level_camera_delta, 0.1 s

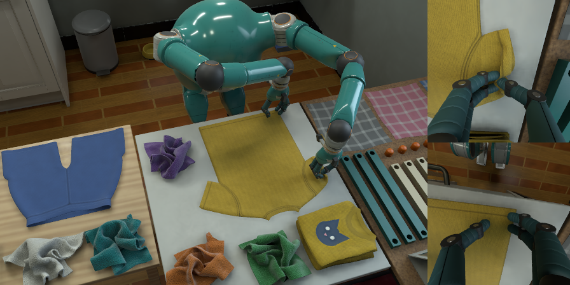R 264 1188 1074, -1 100 0, 88 0 47, 30, tips 0 -24 145, 12 23 146, -12 23 146. L 412 1198 796, 0 100 0, 96 0 28, 0, tips 0 5 142, 12 -6 144, -12 -6 144. Base. Camera 1993, 2 79 61, 100 -2 0

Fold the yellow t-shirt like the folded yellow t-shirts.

R500505500500500500501t500500500i500500500m500500500 L499503500500500500500t500479487i500516492m500515492 B500500500
